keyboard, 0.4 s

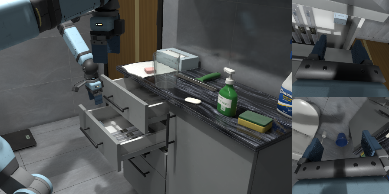R -105 215 797, 0 100 0, 23 0 97, 94. L -248 604 1358, 9 99 5, -53 0 85, 62. Camera 1331, 0 40 92, 100 -1 0

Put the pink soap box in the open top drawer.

L> d10 r88 w5 e1 j1 z14
